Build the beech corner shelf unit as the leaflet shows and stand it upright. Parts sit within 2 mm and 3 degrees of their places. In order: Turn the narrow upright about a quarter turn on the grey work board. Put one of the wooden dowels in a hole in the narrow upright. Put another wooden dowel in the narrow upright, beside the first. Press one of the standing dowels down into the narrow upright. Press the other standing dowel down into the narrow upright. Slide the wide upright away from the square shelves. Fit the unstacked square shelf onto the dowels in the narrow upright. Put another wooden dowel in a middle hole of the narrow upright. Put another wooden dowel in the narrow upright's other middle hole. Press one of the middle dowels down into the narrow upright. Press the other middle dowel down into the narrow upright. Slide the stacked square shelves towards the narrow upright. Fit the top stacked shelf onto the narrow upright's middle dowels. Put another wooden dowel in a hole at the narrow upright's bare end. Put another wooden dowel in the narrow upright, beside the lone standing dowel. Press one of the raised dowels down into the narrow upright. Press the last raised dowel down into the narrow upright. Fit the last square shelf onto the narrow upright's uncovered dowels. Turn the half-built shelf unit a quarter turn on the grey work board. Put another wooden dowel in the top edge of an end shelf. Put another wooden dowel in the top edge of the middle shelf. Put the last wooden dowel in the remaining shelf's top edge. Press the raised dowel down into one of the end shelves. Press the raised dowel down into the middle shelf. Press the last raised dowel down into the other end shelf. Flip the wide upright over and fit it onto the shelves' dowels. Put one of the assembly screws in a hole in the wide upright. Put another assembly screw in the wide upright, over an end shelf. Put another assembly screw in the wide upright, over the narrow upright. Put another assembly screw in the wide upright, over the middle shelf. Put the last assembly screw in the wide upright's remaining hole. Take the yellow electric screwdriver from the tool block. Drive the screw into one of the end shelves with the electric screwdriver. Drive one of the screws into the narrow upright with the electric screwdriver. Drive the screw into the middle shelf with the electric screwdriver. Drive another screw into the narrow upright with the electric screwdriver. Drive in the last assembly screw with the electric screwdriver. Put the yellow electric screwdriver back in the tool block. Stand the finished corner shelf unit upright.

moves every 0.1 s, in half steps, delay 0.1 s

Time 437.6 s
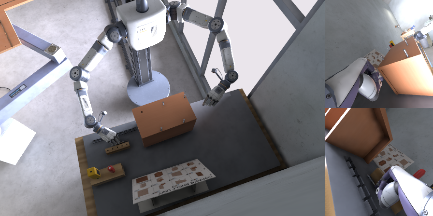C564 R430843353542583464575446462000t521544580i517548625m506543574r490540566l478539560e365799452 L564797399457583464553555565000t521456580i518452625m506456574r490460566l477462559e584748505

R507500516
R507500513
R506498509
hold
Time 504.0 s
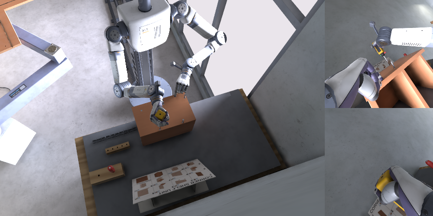C564 R507749348570492430429482432000t524550601i519549618m506530585r492526586l477538600e435810430 L521796413470561427514579560000t521456580i517452624m506456574r490460566l478462559e596794523

R501500499500494500500
R501496499
R501490499e497494494
R501482499
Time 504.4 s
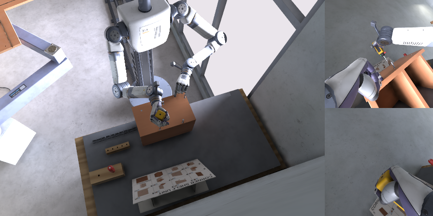C564 R507748348572492432431482430000t524550601i519549618m506530585r492526586l477538600e434809430 L521796413470561427514579560000t521456580i517453624m506456574r490460566l477462559e596794523

R499474499500502500500
R496456499501510499500
R496442507501516499500
R503452552501514499500e534488495
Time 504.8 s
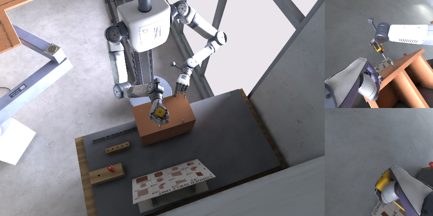C564 R506739349568491427427482434000t524550601i519549618m506530585r492526586l477538600e439806427 L521796413470561427514579560000t521456580i517453624m506456574r490460566l477462559e596794523

R511472601500508500500e510498499
R516490629501504501500e507508507
R516498632e506502503
R518506622e507502504
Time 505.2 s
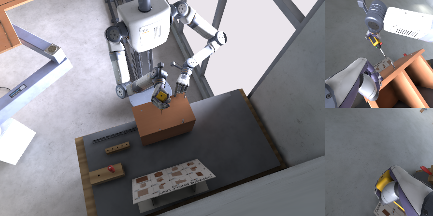C564 R508735373565491425424483437000t524550601i519549618m506530585r492526586l477538600e441806428 L521796413470561427514579560000t521456580i517453624m506456574r490460566l477462559e596794523

R517512606e503494494 Li500505498
R512512564e502494493
Re497496494
Li500505498
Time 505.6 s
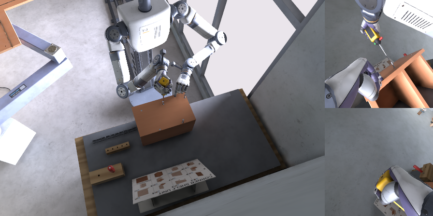C564 R510737388565491425424483437000t524550601i519549618m506530585r492526586l477538600e442805427 L521796413470561427514579560000t521456580i517452624m506456574r490460566l477462559e596794523

hold
Li500504498
Li500503499
R499504501
R500508506
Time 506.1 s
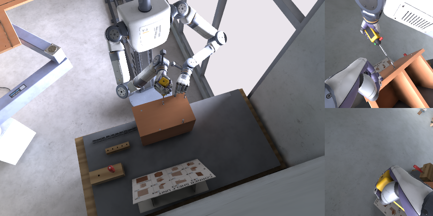C564 R510737387565491425425483437000t524550601i519549618m506530585r492526586l477538600e441806428 L521796413470561427514579560000t521456580i517453624m506456574r490460566l477462559e596794523

R500510506 Li500504498
R500508503
R499508499
R500508497 Li499503499
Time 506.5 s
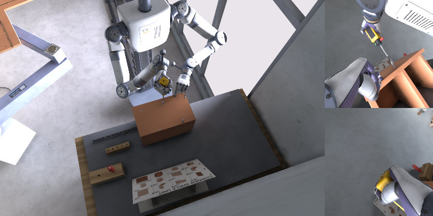C564 R510739389565491425425483437000t524550601i519549618m506530585r492526586l477538600e441807429 L521796413470561427514579560000t521456580i517451624m506456574r490460566l477462559e596794523

R500508497 Li499502499
R500508497
R500508497 Li500504498
R501510496 Li499502499
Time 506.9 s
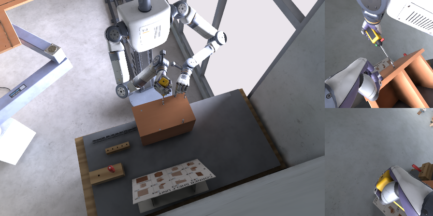C564 R510740389565491425425482437000t524550601i519549618m506530585r492526586l477538600e440807429 L521796413470561427514579560000t521456580i517450625m506456574r490460566l477462559e596794523

R501512496 Li500507498
hold
R500512494 Li501508497
hold
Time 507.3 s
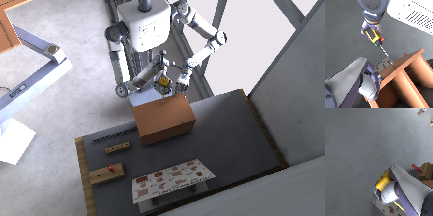C564 R510740389565492425425482436000t524550601i519549618m506530585r492526586l477538600e441808429 L521796414470561427514579560000t521456580i517451625m506456574r490460566l477462559e595794523

R502512493 Li501508497
Li501508497
hold
Li501508497
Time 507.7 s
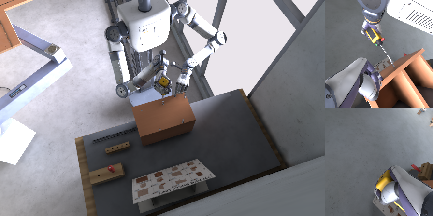C564 R510740389565493425425483436000t524550601i519549618m506530585r492526586l477538600e441808429 L521796413470561427514579560000t521456580i517451625m506456574r490460566l478462559e595794523

hold
hold
hold
R501510496 Li501508497
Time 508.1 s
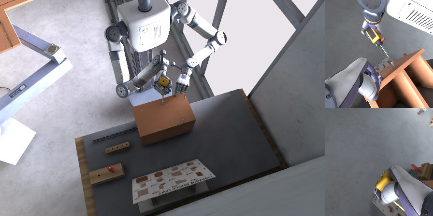C564 R510740389565493425425483436000t524550601i519549618m506530585r492526586l477538600e441808429 L521796413470561427514579560000t521456580i517452625m506456574r490460566l478462559e595794523

hold
R503510494
Li501508497
hold
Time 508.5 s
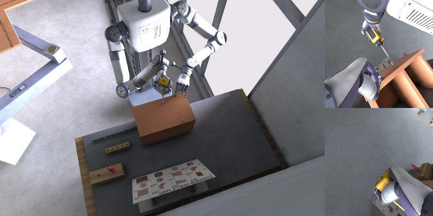C564 R510740389565493425425483436000t524550601i519549618m506530585r492526586l477538600e441808429 L521796413470561427514579560000t521456580i517452625m506456574r490460566l478462559e596794523

R502510493
Li501508497
R499510493
hold
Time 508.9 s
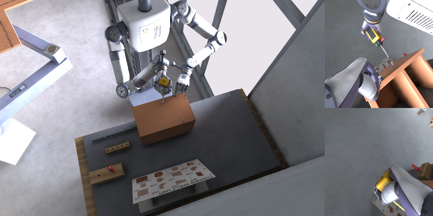C564 R510740389565492425425483436000t524550601i519549618m506530585r492526586l477538600e441808429 L521796413470561427514579560000t521456580i517452625m506456574r490460566l478462559e596794523

hold
hold
R502510493
hold
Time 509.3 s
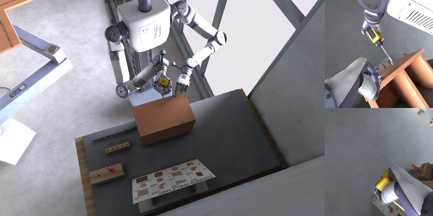C564 R510740389565492425425483436000t524550601i519549618m506530585r492526586l477538600e441808429 L521796413470561427514579560000t521456580i517452625m506456574r490460566l477462559e596794523

hold
R501510496
hold
hold
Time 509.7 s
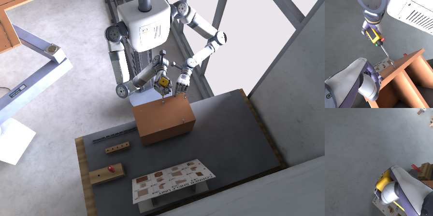C564 R510740389565492425425483436000t524550601i519549618m506530585r492526586l477538600e441808429 L521796413470561427514579560000t521456580i517452625m506456574r490460566l478462559e596794523

hold
hold
R503510497
R504510499
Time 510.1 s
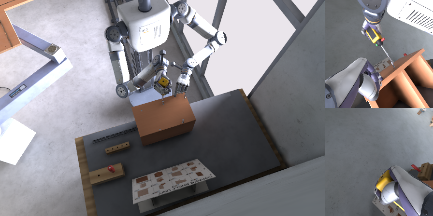C564 R510740389565492425425483436000t524550601i519549618m506530585r492526586l477538600e441808429 L521796413470561427514579560000t521456580i517452625m506456574r490460566l478462559e596794523

Re493502498
R504510496
R503508492
Li501508497
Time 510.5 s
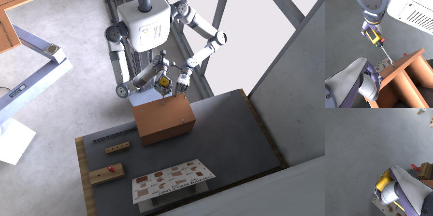C564 R511741389565492425425483437000t524550601i519549618m506530585r492526586l477538600e440808429 L521796413470561427514579560000t521456580i517453624m506456574r490460566l478462559e596794523

R497500497
R497500497
R496500496
R496500496
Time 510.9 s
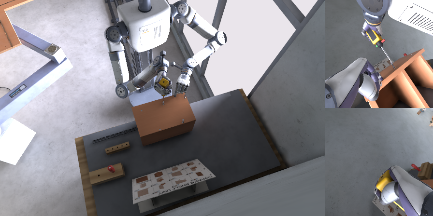C564 R510741389565492425425483437000t524550601i519549618m506530585r492526586l477538600e440808429 L521796413470561427514579560000t521456580i517453624m506456574r490460566l477462559e596794523

hold
R499500496
R500500494 Li501507497
R503500494
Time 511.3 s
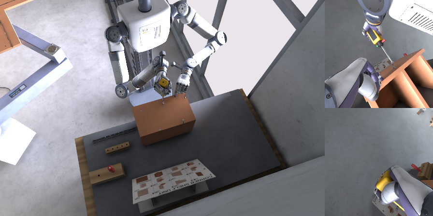C564 R510741388565492425425483437000t524550601i519549618m506530585r492526586l477538600e439808429 L521796413470561427514579560000t521456580i517453624m506456574r490460566l478462559e596794523

R503500497
R503500500 Li501507497
hold
hold
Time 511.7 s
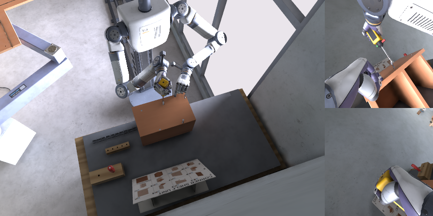C564 R510741388565492425425483437000t524550601i519549618m506530585r492526586l477538600e440808429 L521796413470561427514579560000t521456580i517453624m506456574r490460566l478462559e596794523

hold
R503500500500494500500
R506500500500490500500
R504496499500492500500
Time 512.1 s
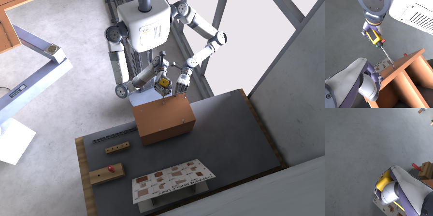C564 R511741389568491427427483434000t524550601i519549618m506530585r492526586l477538600e439808429 L521796413470561427514579560000t521456580i517453624m506456574r490460566l478462559e596794522

R501492499 Li501506497
R500484497500504500500
R497480497500510500500
R497486497e513488490 Li501505497
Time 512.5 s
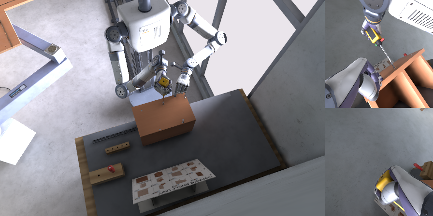C564 R510738389566491426425483436000t524550601i519549618m506530585r492526586l477538600e441807429 L521796413470561427514579560000t521456580i517453624m506456574r490460566l477462559e596794523

Li500505498
Li500504498
R500500497 Li500504498
Li500503498
R500502492 Li500502498
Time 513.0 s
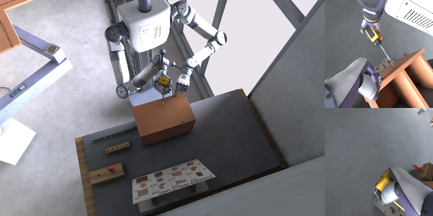C564 R510738389565491425425483436000t524550601i519549618m506530585r492526586l477538600e441806428 L521796413470561427514579560000t521456580i517453624m506456574r490460566l478462559e596794523

R502504487 Li500502499
R500506489 Li500501499
R500506494
R500508497 Li499500499
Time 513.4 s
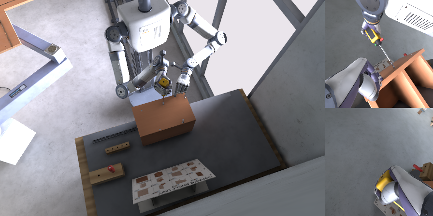C564 R510739387565491425425483436000t524550601i519549618m506530585r492526586l477538600e440806428 L521796413470561427514579560000t521456580i517453624m506456574r490460566l478462559e596794523

R501508499 Li499500499
R500508497 Li499499500
R500510497501500501500 Li499499500
R500510497 Li499498500
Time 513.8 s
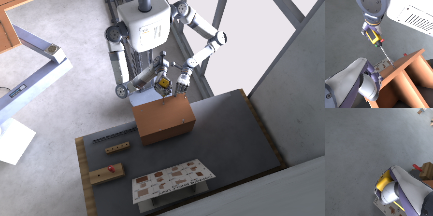C564 R510740387565491425425483436000t524550601i519549618m506530585r492526586l477538600e440807429 L521796413470561427514579560000t521456580i517452625m506456574r490460566l477462559e596794523

R500510497
Li499498500
hold
R500506494 Li499498500
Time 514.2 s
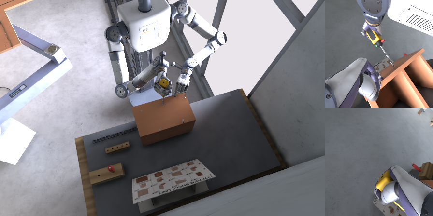C564 R510741388566491425425482436000t524550601i519549618m506530585r492526586l477538600e440807429 L521796413470561427514579560000t521456580i517451625m506456574r490460566l477462559e596794523

hold
Li499498500
Li499497500
hold
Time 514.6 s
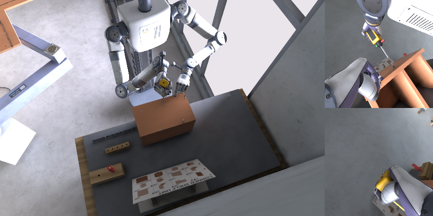C564 R510741387566492425425483436000t524550601i519549618m506530585r492526586l477538600e440808429 L521796414470561427514579560000t521456580i517450625m506456574r490460566l478462559e596794523

hold
hold
hold
hold
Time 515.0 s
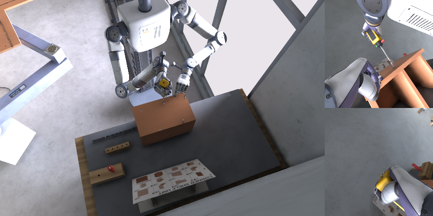C564 R510741387566492425425483436000t524550601i519549618m506530585r492526586l477538600e440808429 L521796414470561427514579560000t521456580i517450625m506456574r490460566l478462559e596794523

R500508497
R500512497 Li498497500
R500516494
R500518494
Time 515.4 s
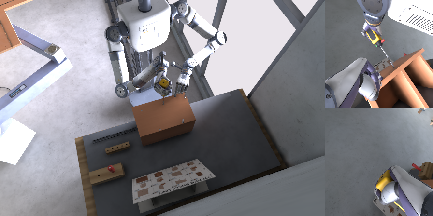C564 R510741388566491425425483436000t524550601i519549618m506530585r492526586l478538600e439808429 L521796414470561427514579560000t521456580i517449625m506456574r490460566l477462559e596794523

R502522493
R502526493
hold
R500526492 Li499498500
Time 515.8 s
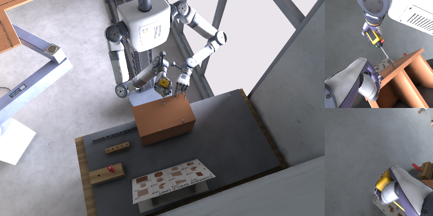C564 R510741388566492426425483436000t524550600i519549618m506530585r492526586l478538600e439808430 L521796414470561427514579560000t521456580i517449625m506456574r490460566l478462559e595795523

hold
R500526492
hold
R499526493 Li499498500
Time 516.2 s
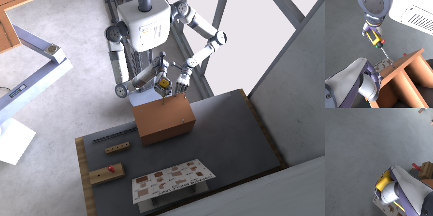C564 R510742388566492426426483435000t524550600i519549618m506530585r492526586l478538600e439809430 L521796414470561427514579560000t521456580i517449625m506456574r490460566l477462559e595795523

Li499498500
Li499498500
R500524492
Re489504503
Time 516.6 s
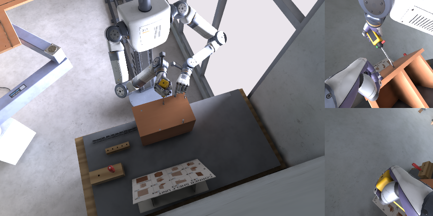C564 R510743388567492426426483435000t524550600i519549618m506530585r492526586l478538600e438809430 L521796414470561427514579560000t521456580i517449625m506456574r490460566l478462559e595795523

hold
R499522493 Li499499500
R499522493
hold
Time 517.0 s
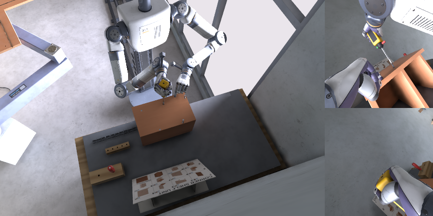C564 R510743388567492426426483435000t524550600i519549618m506530585r492526586l478538600e438809430 L521796414470561427514579560000t521456580i517449625m506456574r490460566l477462559e595795523

R499520493
R499520493
R499520493
R499520493
